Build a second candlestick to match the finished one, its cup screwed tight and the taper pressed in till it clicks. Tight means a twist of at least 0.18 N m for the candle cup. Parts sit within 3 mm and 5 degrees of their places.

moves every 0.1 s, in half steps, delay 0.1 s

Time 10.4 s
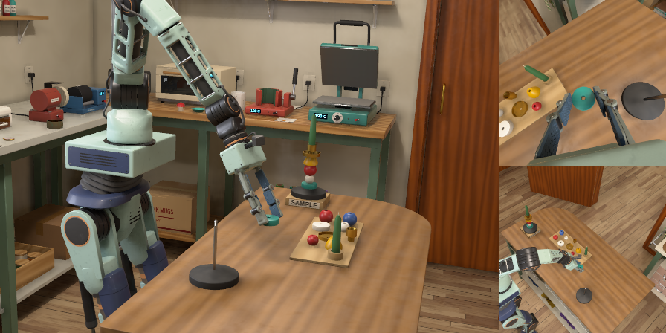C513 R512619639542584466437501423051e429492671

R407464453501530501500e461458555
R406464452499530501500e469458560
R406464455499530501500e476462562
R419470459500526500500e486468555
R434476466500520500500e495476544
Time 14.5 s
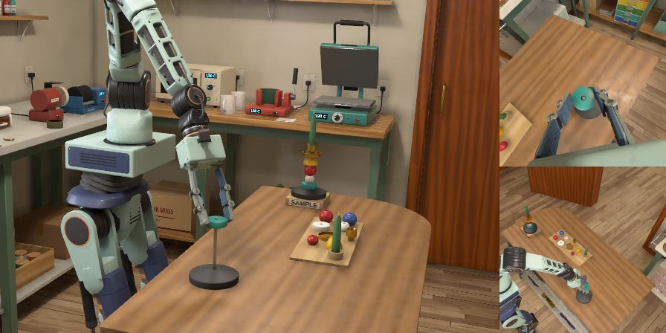C513 R486616614528584454414500449051e421489674

R500566500
R500574500
R500576500
R500566500
R500558503e487560452
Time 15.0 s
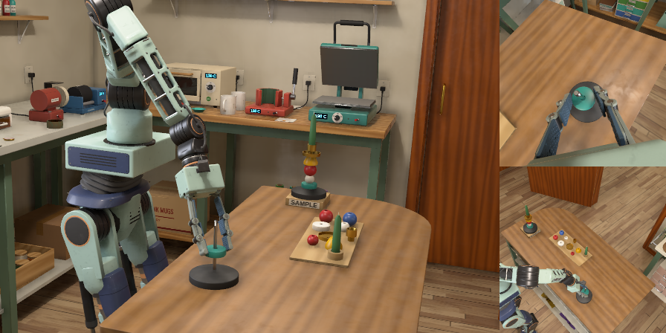C513 R486635614528584454414501449051e417505656

R499542501
R500528500
hold
R499508501
hold
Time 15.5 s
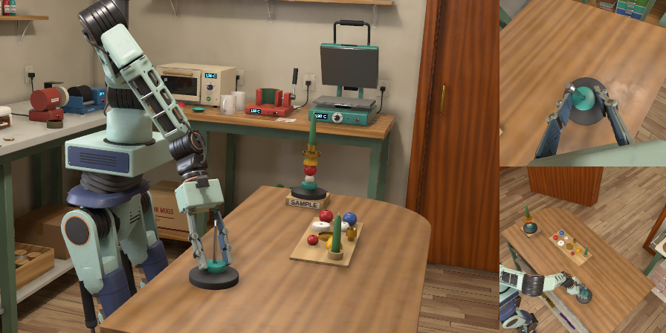C513 R486641614528584454414501449051e416511652

hold
R500500500500500500500
hold
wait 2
R501500499500500500515
hold
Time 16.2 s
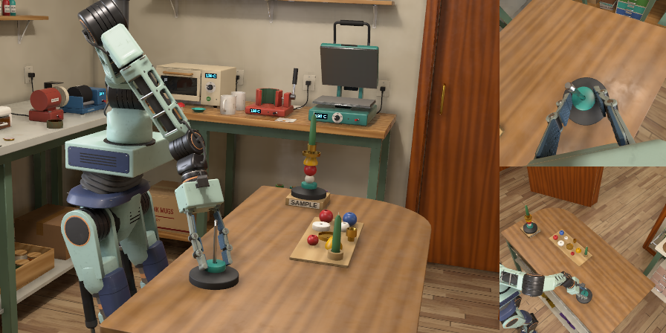C513 R486641614528584454414501449053e416511652

hold
hold
R496498504
R488492517501500501500
R485482534501500501481
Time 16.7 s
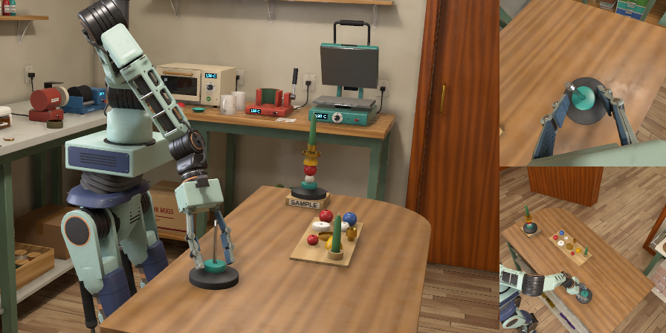C513 R485640616528584454414500449066e415510653

R489470552500498500500
R507466568500492500500
R543478576500484500500
R574492576500478500500e541500499
R584500572500478500500e551510492
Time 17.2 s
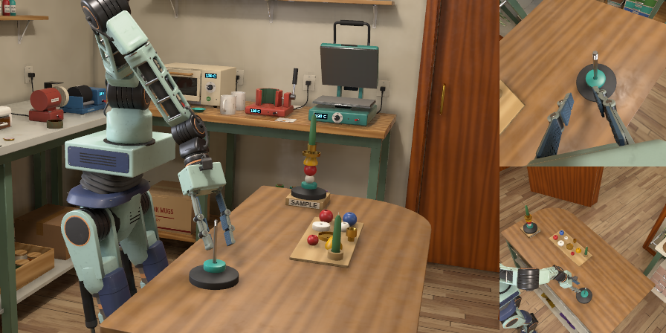C513 R492634633533584457420500440047e419504657

R585500573500476500500e558510494
R589498575500476500500e562510498
R585498571501478499500
R585500573501476499500
R588498574500476500500
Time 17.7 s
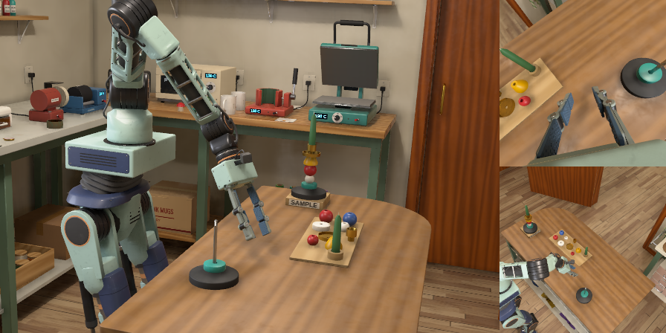C513 R513634651540584464433500426047e432506657

R587498575500476500500
R584500572501478499500e561516508
R585500573501476499500e561520508
R587498572499476499500e562518515
R585498573499476499500
